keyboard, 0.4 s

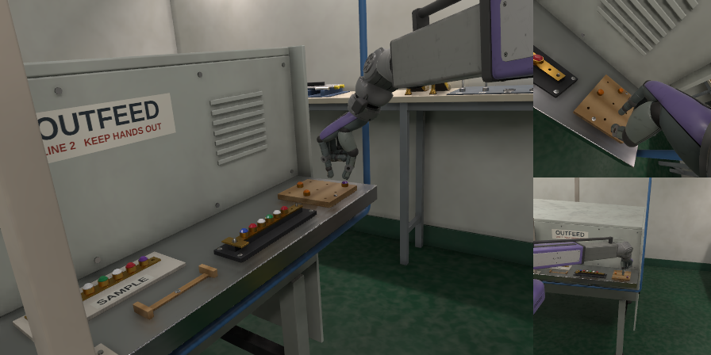R 129 243 834, 3 100 -2, -78 4 62, 6, tips 15 30 122, 15 66 123, 6 36 87, -8 31 78, -18 33 70. Base. Camera 294, -3 28 96, 100 9 0

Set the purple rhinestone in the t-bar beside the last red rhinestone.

> d14 f2 w17 z2
